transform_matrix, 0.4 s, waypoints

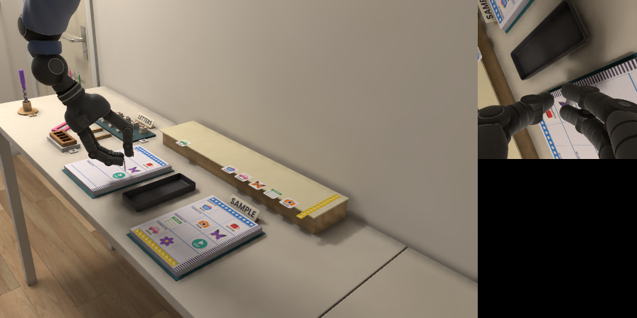R 695 -81 38, 51 -20 -84, -77 34 -55, 7, tips 0 -16 177, 15 14 178, -15 14 178. Camera 381 -1062 530, 51 74 -44, 84 -55 5
matrix: -0.391 -0.767 0.509 0.695 -0.920 0.338 -0.197 -0.081 -0.020 -0.546 -0.838 0.038; gripper: 0.007; thumb: 0.000 -0.016 0.177; index: 0.015 0.014 0.178; middle: -0.015 0.014 0.178

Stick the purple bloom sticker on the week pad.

matrix: -0.415 -0.769 0.487 0.681 -0.910 0.356 -0.213 -0.074 -0.009 -0.531 -0.847 0.028; gripper: 0.008; index: 0.015 0.015 0.178; middle: -0.015 0.015 0.178
